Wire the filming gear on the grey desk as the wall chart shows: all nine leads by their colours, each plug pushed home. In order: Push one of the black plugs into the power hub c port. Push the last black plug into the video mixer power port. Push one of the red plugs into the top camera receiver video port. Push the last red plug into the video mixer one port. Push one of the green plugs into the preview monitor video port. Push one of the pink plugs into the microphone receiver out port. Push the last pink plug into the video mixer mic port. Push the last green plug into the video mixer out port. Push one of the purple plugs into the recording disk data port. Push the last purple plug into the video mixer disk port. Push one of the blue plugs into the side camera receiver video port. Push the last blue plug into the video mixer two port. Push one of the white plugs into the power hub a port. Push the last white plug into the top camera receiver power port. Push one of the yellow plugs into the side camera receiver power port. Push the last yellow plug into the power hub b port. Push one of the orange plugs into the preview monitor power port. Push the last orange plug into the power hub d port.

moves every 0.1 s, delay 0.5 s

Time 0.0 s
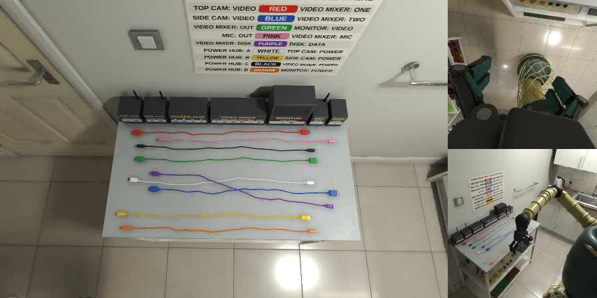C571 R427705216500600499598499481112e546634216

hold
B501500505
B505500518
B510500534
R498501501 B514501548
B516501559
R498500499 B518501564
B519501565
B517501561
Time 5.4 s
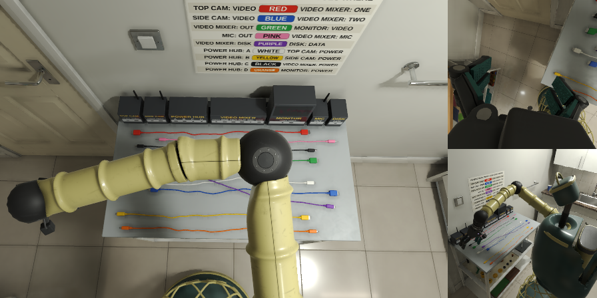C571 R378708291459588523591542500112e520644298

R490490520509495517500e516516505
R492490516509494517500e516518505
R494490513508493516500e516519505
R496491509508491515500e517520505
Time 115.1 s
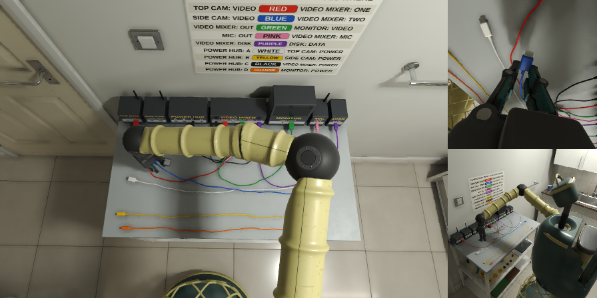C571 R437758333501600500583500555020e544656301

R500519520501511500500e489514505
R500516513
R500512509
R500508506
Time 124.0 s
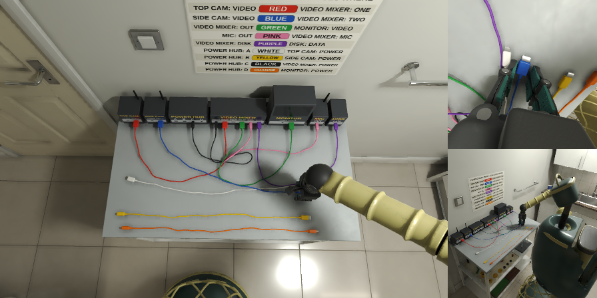C571 R569776305500600500496500400029e641656231

hold
R498493501500500500500
R495483502500499500500
R491472504500494500500e498491497
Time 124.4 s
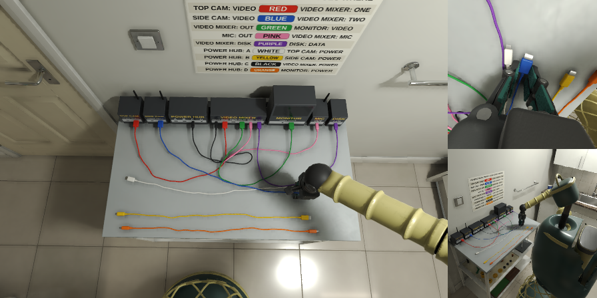C571 R569776305500600500495500400020e641656231

R485465508500488500500e494487501
R474467517500481499500e483480518
R462475527500474499500e472478535
R455487533499468500500e465482545
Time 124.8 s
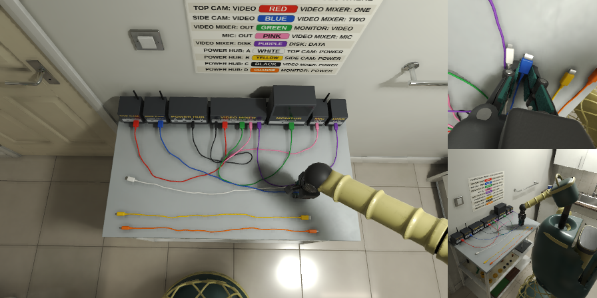C571 R568771306500600500497500400020e641654231

R454496535500465500500e463490547
R455499535500464501500e464497546
R455500534500464501500e466501542
R454500535501464501500e465504540
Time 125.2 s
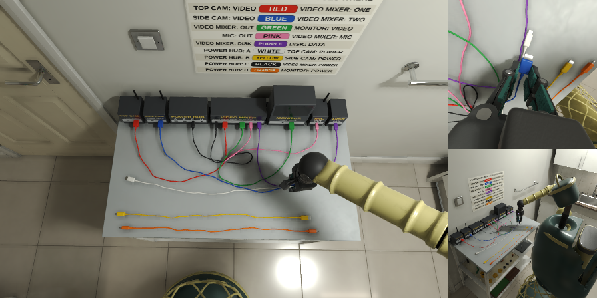C571 R557759313501600500525500403020e633646238

R454500535501464500500e465506538
R455500535501465500500e463508537
R456502535501468501500e464510534
R462506533501474501500e467513530
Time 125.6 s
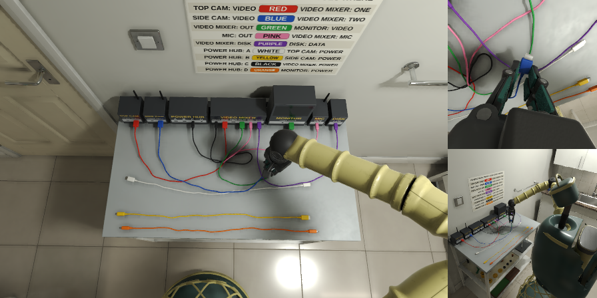C571 R537758328501600499571499430020e617644259

R470511530501480500500e471515526
R482516525501487500500
R493520519501492501500
R500518513
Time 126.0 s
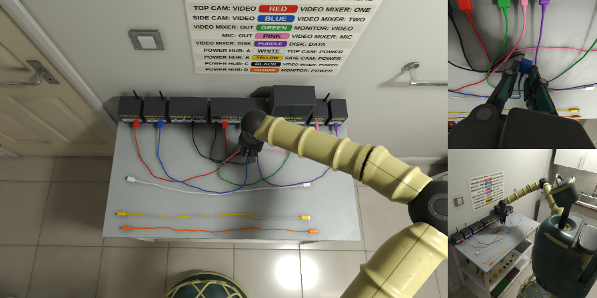C571 R514758345500600499598500481020e600647275

R502513510
R501508508
R500505505
R501503504
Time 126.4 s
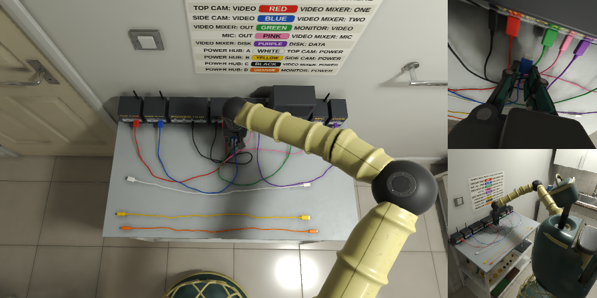C571 R507765355500600500600500498020e589653285

R501501503
R500500502e501504501
R500500501
R500500501
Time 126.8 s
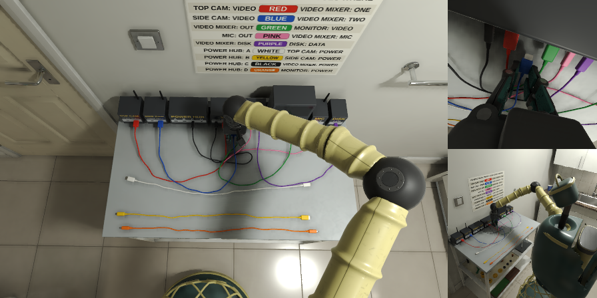C571 R507769358500600500600500499020e587656287

hold
hold
hold
R499499501
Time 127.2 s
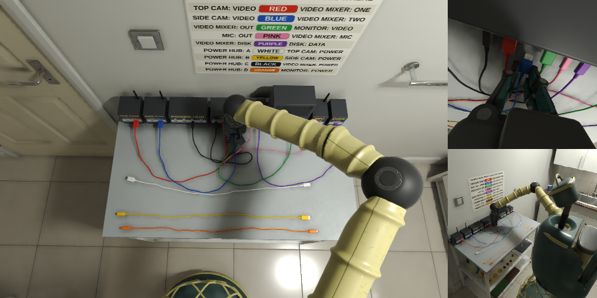C571 R508769359500600500600500499020e588657287

R498499503
R498500506
R498500509
R499500510
R500500510
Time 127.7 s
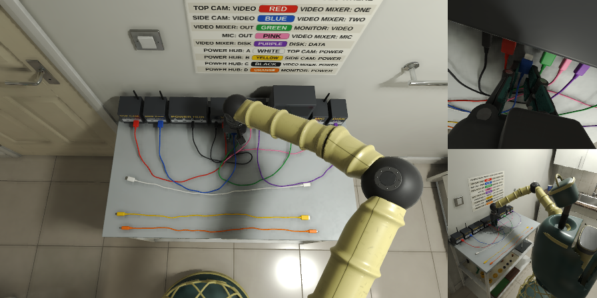C571 R508769360500600500600500499020e587657287

R500499510
R500500509
R500500509
R500500508
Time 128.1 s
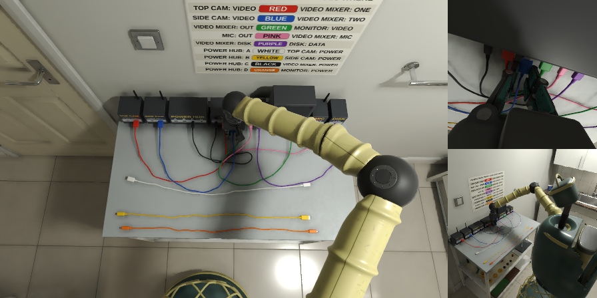C571 R507769364500600500600500499020e585658289

R500500506
R500500506
hold
R500500507
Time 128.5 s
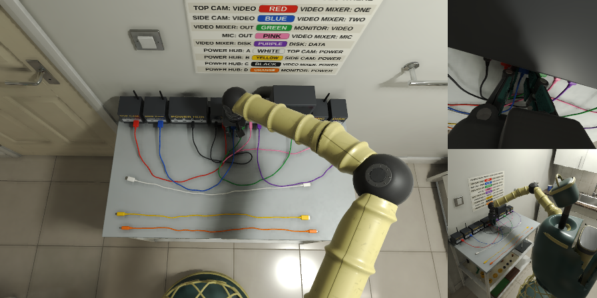C571 R507769366500600499600500499020e583659290

hold
hold
hold
hold
R500500504
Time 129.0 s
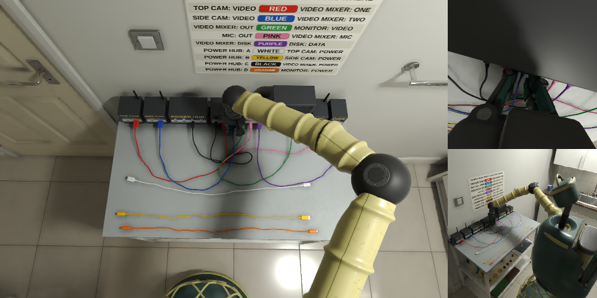C571 R507769366500600499600500499020e583659290

R500500501502500500510
R500500500501500500505
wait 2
R500498499
R499490495
R497480490500499500509
